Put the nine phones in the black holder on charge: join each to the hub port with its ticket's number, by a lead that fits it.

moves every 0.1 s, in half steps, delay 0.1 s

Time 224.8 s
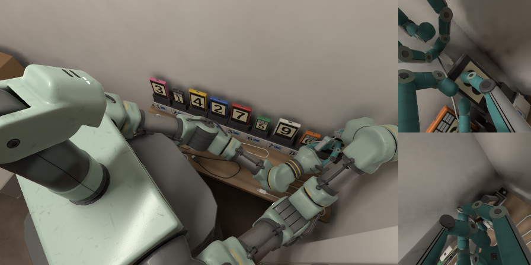C561 R609664342530577557471564429012t500528599i507501640m492501640e548664277 L604681338589491545546527416010t500500647i516491609m483490608e492665342

Lm501500500
Lt500499499
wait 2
R498498501
R498500501
R498502501
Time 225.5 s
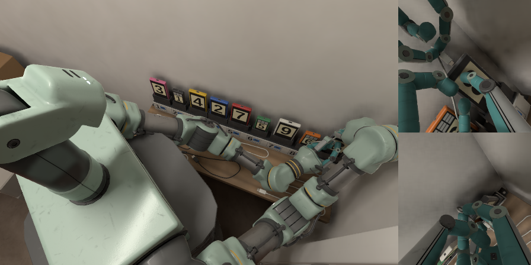C561 R609664342530577557471564429012t500528599i507501640m492501640e548664277 L604681338589491545546527416009t500500647i516491609m484490608e492665342

R496504500 Lm500500501
R496506500
R497508499
R497510499
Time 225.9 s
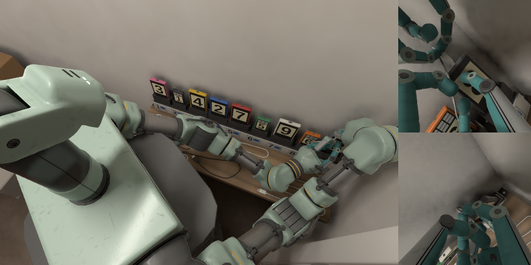C561 R609665342530577557471564429012t500528599i507500640m492501640e548664277 L604681338589491545546527416009t500500646i516491609m484490609e492665342

R497512499e505504487
R495514498e508504480
R495516498e510504475
R496516497t500500502 Lm500500499
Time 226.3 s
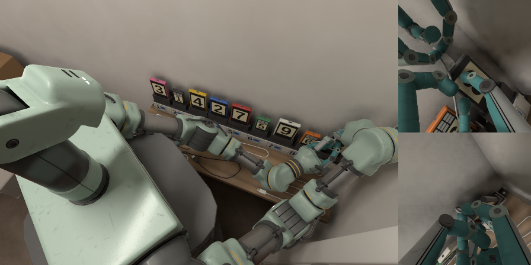C561 R609666342530576557472564429012t500528599i507498639m492499639e549665274 L604681338589491545546527416009t500500647i516491609m484491609e492665341

Rt500500499i491503497 L499496507502500499500
R497514499m508504498
Ri492505498 Lt500499500
hold
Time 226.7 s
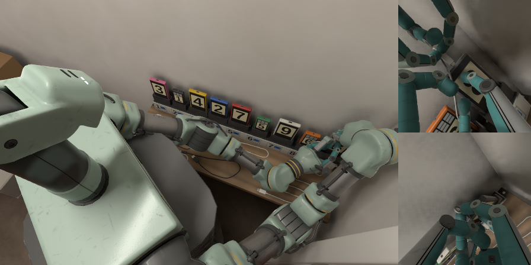C561 R609666342531576557472565429013t500528598i507496638m492497638e549665273 L604681338589490545546528416009t500500647i516491609m484491608e492664341

Rt500500501
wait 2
R499514498 Lm500499501
R499516498
R498518496 Lt500500499
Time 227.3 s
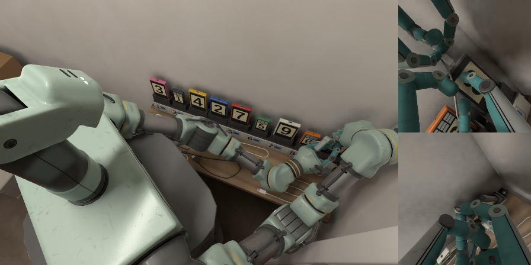C561 R609667342531576557472565429013t500527599i507496638m492497638e549665273 L604681338589490545546528416009t500500647i516491609m484491608e492664341

R496520497
hold
hold
hold
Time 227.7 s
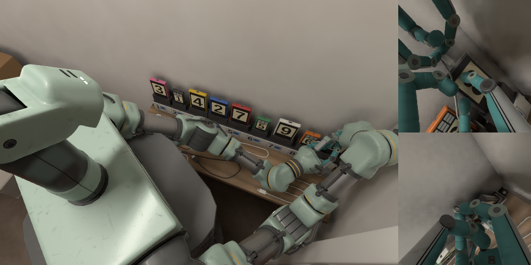C561 R609667342531576558472565429014t500528599i507495637m492495637e549666272 L604681338589490545546527416010t500501646i516491609m483491608e492664341

R499518498 Lt500499500
R499520498 Lm500499500
R498522496 Lt500498500
R498522496t500500502
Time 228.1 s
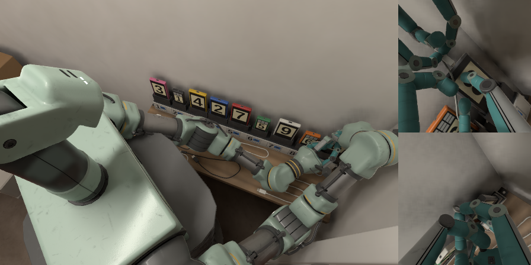C561 R609668342531576557472565429014t500528599i507496638m492495637e549666272 L604681338589490545546527416009t500500647i516491609m483491608e492664341

Ri491505498 Lm500499500
hold
Rt500500498
hold
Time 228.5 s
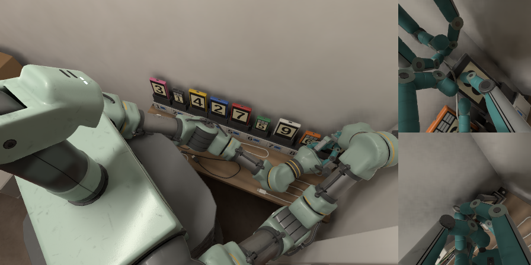C561 R609668341531576558472565429014t500528599i507496637m492495637e549667272 L604681338589490545546527416010t500500647i516491609m483490608e492664341

Lt500500499
hold
R499516498
R499518498
R496520497 Lt500499500
R496522495
hold
R496518497
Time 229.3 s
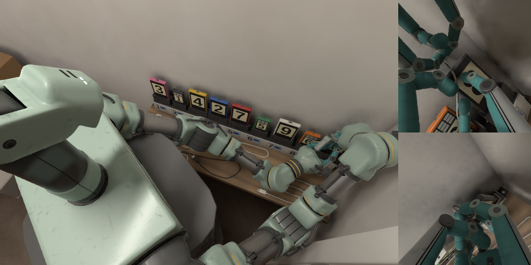C561 R609669341531576558472565430015t500528599i508495637m492494637e548667271 L604681338589490545546527416009t500500647i516491608m483490608e492664341

R497512499
R498504501
R499496503
R500490504
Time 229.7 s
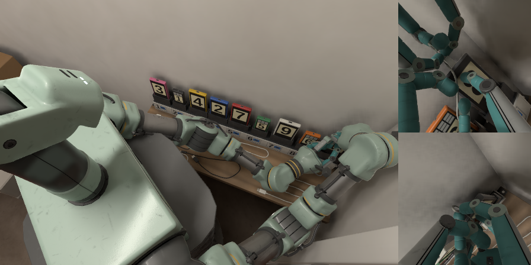C561 R609668341531576557472565429014t500528599i507495637m492495637e549666272 L604681338589490545546527416010t500500647i516491608m483490608e492664341

R500488504 Lt500499500
R499488503
Rt500500501 Lm500500499
R496494502t500500502i491500495m509501496
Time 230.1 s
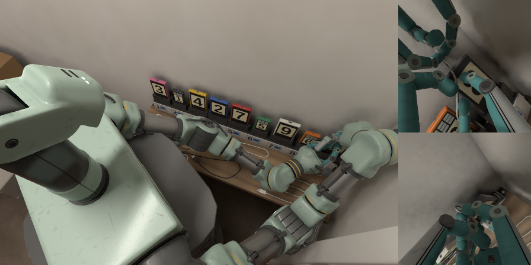C561 R609667342530577557471564429012t500528599i507500640m492500640e550665272 L604681338589490545546528416010t500499647i516491608m483490608e492664341

Rt500500503
Rt500500501 Lm501500500
Rt500500498m510500495
Ri490499494 Lt500501500
Ri508504502m492504502
Ri506503499m494503499
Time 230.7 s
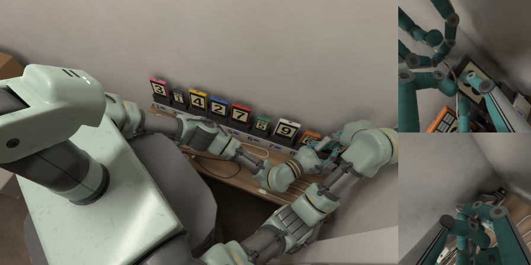C561 R609667342530577557471564429012t500528599i507501640m492500640e550665272 L604681338589490545546528416010t500500647i516491608m483490608e492665341

Ri506503499m494503499
Rt500500501i508505502m492506502 Lm501500501
Ri507506505m494507505
Rt500500502i502504504m498505504
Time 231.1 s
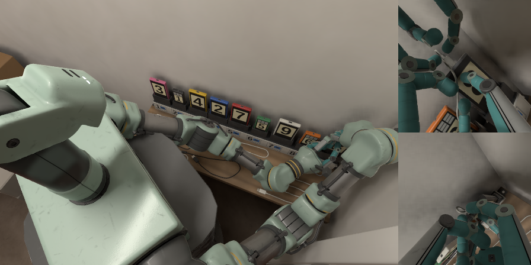C561 R609667342530577557471564429025t500528599i516506641m484505640e550665272 L604681338589490545546528416009t500500646i516491608m483490608e492665341

Rt500500502i500502503m501503503
Ri500501503m500502503
Rt500500498i501501503
Ri501501502m499501502
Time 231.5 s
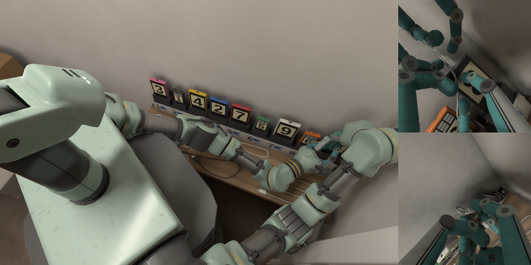C561 R609667342530577557471564429030t500528599i519510647m482510646e550665272 L604681338589490546546528416009t500500647i516491608m484490609e492665341

Lm500500499
hold
Lt500499500
Rt500500501
hold
Rt500500502 B497504495
B491514481
R494494501t500501502 B482527462
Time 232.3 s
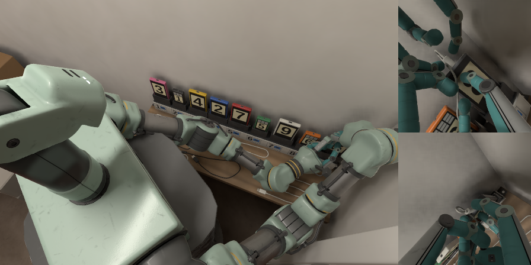C561 R609667340531577556470564429031t500528601i519510647m482510647e547665271 L604682337589491545545528415010t500499647i516491608m483490608e490664342

Lt500501500 B477536449
B475538448
B479532457
B487519474
